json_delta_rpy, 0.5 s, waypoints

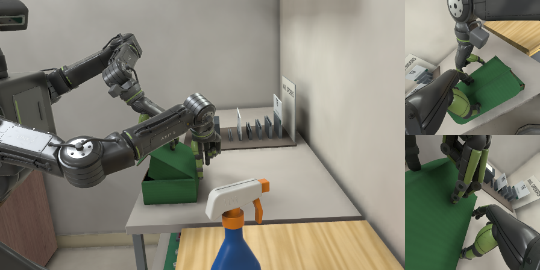R 580 -30 875, -1 0 -100, 9 100 0, 88, tips 15 -5 124, 24 98 125, 6 98 125, -10 40 66, -21 39 60. L 451 -14 948, -8 -1 -100, -100 2 7, 58, tips 16 -22 124, 23 -96 127, 6 -95 125, -10 -40 64, -21 -39 58. Base. Camera 632 -1008 1272, -4 96 -29, 100 3 -7

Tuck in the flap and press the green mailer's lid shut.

{"right": {"position": {"x": -0.1, "y": 0.0, "z": 0.1}, "index": {"index_x": -0.1, "index_y": 0.0, "index_z": 0.0}, "middle": {"middle_x": 0.0, "middle_y": 0.2, "middle_z": 0.0}, "ring": {"ring_x": -0.1, "ring_y": 0.1, "ring_z": -0.5}, "little": {"little_x": 0.2, "little_y": -0.1, "little_z": 0.1}}, "left": {"position": {"x": 4.9, "y": 0.6, "z": -5.4}, "rotation": {"roll": 0.2, "pitch": -6.5, "yaw": 0.0}, "grip": 0.44, "thumb": {"thumb_x": 0.5, "thumb_y": -5.1, "thumb_z": -0.2}, "index": {"index_x": 0.0, "index_y": 7.2, "index_z": -1.5}, "middle": {"middle_x": 0.2, "middle_y": 9.4, "middle_z": -0.4}, "ring": {"ring_x": 0.1, "ring_y": -0.7, "ring_z": -3.8}, "little": {"little_x": 0.0, "little_y": 0.0, "little_z": -3.0}}, "base": {"forward": 0.1, "left": -0.1, "turn_left": 0.0}}
